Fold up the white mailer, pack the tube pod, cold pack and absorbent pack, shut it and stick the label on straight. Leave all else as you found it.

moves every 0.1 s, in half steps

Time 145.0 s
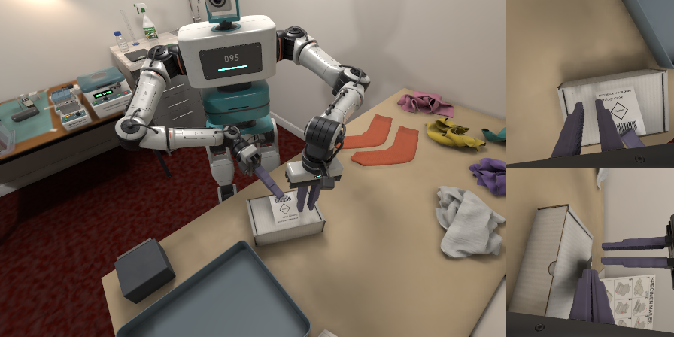C545 R511642357559536428508408460000e402595387 L524641345495600499402495481021e564583411

R499526512 L433522487500500492500
R498518508 L453530490500500494500
L476534496
R500502500 L494532499
L500526500e500506500
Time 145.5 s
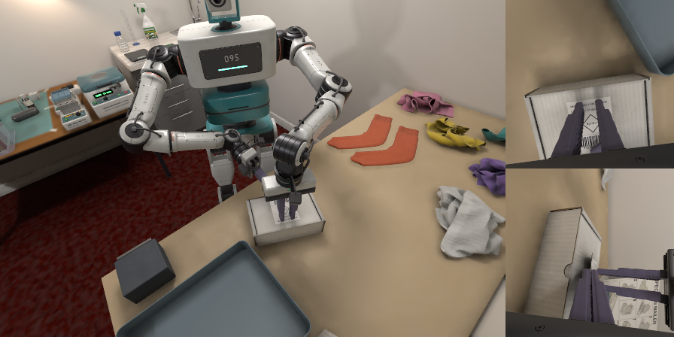C545 R510647359559536428508408460000e402598389 L513649343500600500402500481021e553585407

L498516500
hold
L502506500
hold
hold
R500500500502500500516
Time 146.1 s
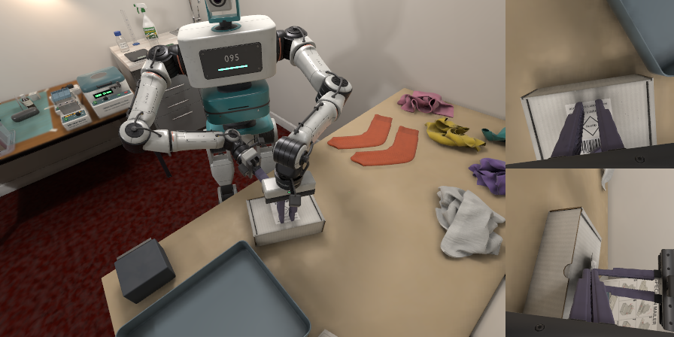C545 R510646359559536428508408461000e402598388 L513651343500600500402500481021e553585407

hold
hold
hold
hold
hold
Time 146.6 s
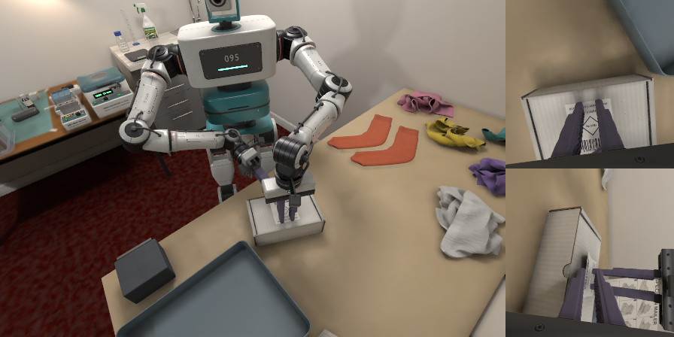C545 R510646359559537428508409460016e402598388 L513651343500600500402500481021e553585407

R496498507500500500500
R490492514e494494499
R478484513498504500500e490492499 L500500508
R462476511498510500500e483494502 L497490522
R449474497496518501500e483500504 L495490528
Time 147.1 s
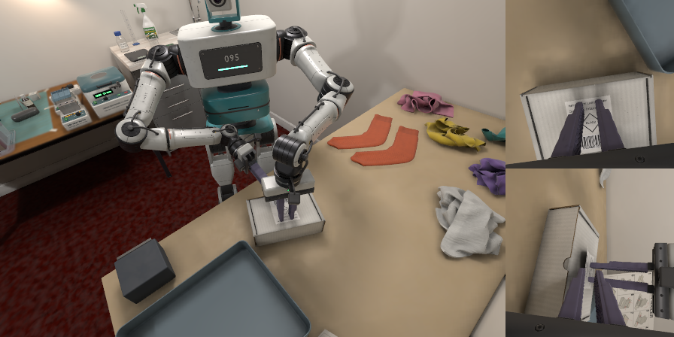C545 R505643362556536426506408460016e399597388 L513650345500600500402500481021e555585408

R442478475492526500500e489506503 L496504524
R441484462490530499500e495508503 L498516514
R440484458490532499500 L499512506
R439482458492532500500 L499502510
R436482459492532500500 L497492522
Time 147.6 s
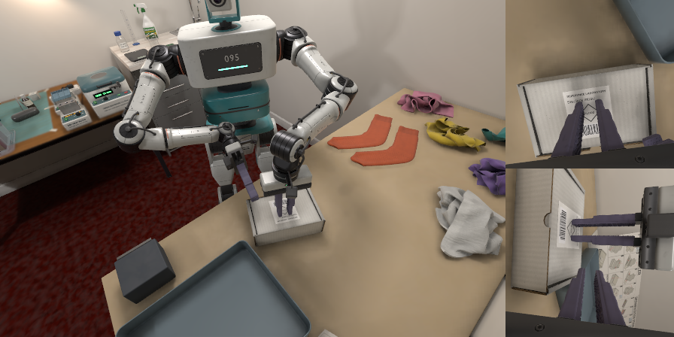C545 R491638354536530412497406467016e397599390 L512651348500600499402500481021e558587409

R452486469492524500500 L496492526
R479494486496512501500 L497504522
L498514514
L499512506
L498502510
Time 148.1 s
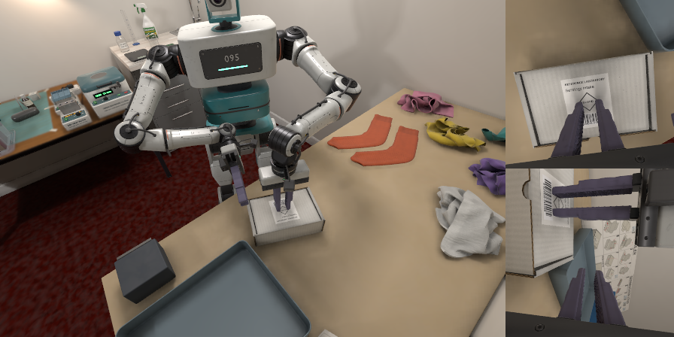C545 R482636348523526406493404472016e397600390 L511651354500600499402500481021e561588410

L497492522
L496492526
L496504524
L496514516
R500500500 L499512506
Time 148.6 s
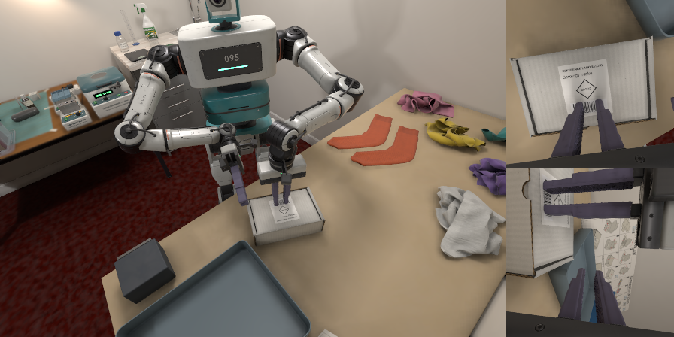C545 R482636348523526406493404472016e397600390 L510651359500600499402500481021e564589412

L500510502
hold
hold
R481490495496508499540e500494498 L502474500502500500540
R459476490490518499540 L507440498502500500540
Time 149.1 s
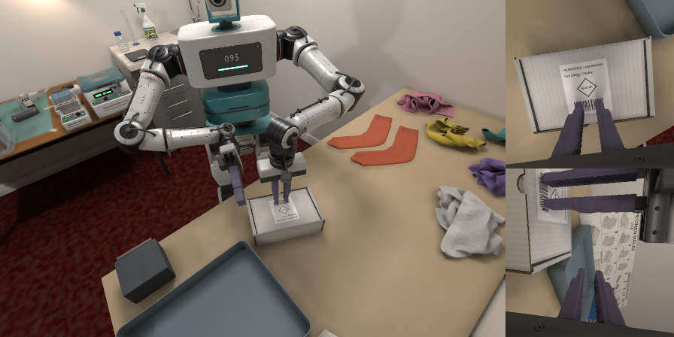C545 R479634347519524405491404474016e397599390 L511647359500600499402500481021e564588412

R451470490487522501540 L520422495500500500540
R453474490488522499540 L534426496500500500540
R453474488488520499527 L543430494500500500536
R455474491490520499500 L542438496e521464505
R472484495494512500500 L527462499e514474503
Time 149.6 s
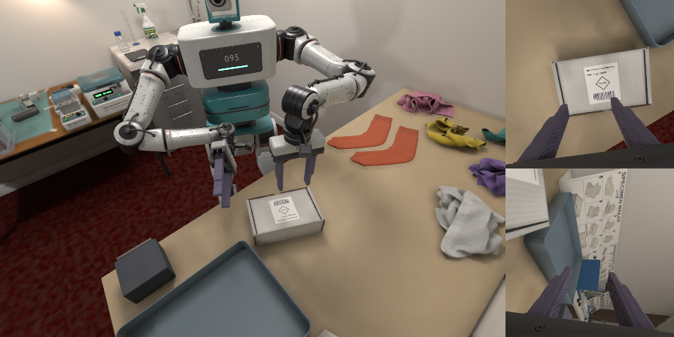C545 R467627345501514401487402486060e396600390 L520628358500600499402500481080e569579413

L508488500
R500500500498502500500
hold
hold
hold
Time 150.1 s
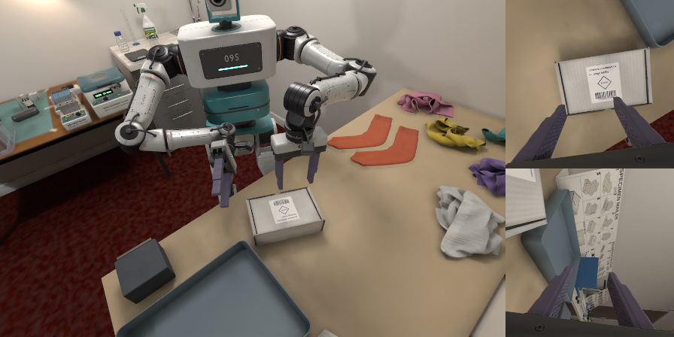C545 R467626345500512401487402488060e397601390 L520628358500600499402500481080e570578413

hold
hold
hold
hold
hold
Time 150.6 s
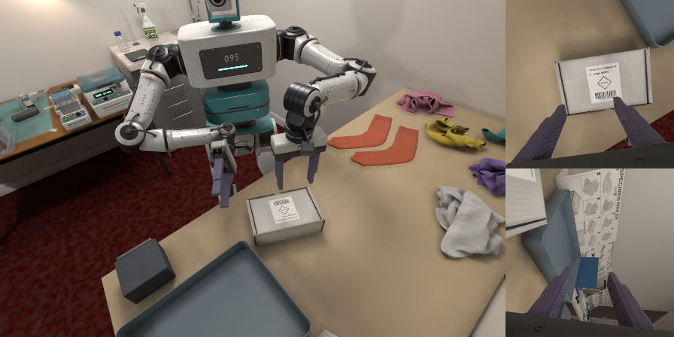C545 R467626345500512401487402488060e397601390 L520628358500600499402500481080e570578413

done
